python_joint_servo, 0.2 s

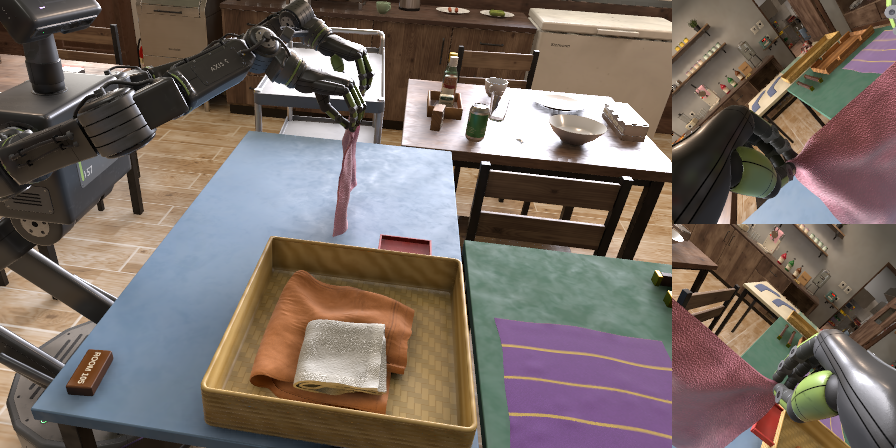R joints 116 15 -92 73 66 -64 56, 646 5 285, 38 7 -92, 91 17 38, 0, tips 15 45 121, 21 59 125, 4 55 123, -12 54 122, -28 56 109. L joints 103 45 -71 80 73 -64 22, 644 231 281, 36 -9 -93, -89 25 -37, 0, tips 15 -42 123, 21 -58 126, 4 -54 124, -12 -50 122, -28 -53 109. Torso joints 242. Base. Camera 741 -1005 667, -9 85 -52, 99 13 5
right.servo_j([2.031, 0.254, -1.605, 1.267, 1.152, -1.113, 0.981])
right.gripper.move(0.000)
right.move_thumb(0.015, 0.045, 0.121)
right.move_index(0.021, 0.059, 0.125)
right.move_middle(0.004, 0.055, 0.123)
right.move_ring(-0.012, 0.054, 0.122)
right.move_little(-0.028, 0.056, 0.109)
left.servo_j([1.799, 0.785, -1.237, 1.402, 1.278, -1.123, 0.384])
left.gripper.move(0.000)
left.move_thumb(0.015, -0.042, 0.123)
left.move_index(0.021, -0.058, 0.126)
left.move_middle(0.004, -0.054, 0.124)
left.move_ring(-0.012, -0.050, 0.122)
left.move_little(-0.028, -0.053, 0.109)
torso.move(0.242)
base.move(0.000, 0.000, 0.000)

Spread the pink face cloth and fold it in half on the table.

right.servo_j([1.984, 0.251, -1.628, 1.260, 1.069, -1.050, 1.019])
right.move_thumb(0.017, 0.052, 0.119)
right.move_index(0.021, 0.051, 0.122)
left.servo_j([1.740, 0.785, -1.239, 1.394, 1.231, -1.030, 0.386])
left.move_thumb(0.017, -0.054, 0.118)
left.move_index(0.020, -0.046, 0.122)
left.move_middle(0.004, -0.052, 0.123)
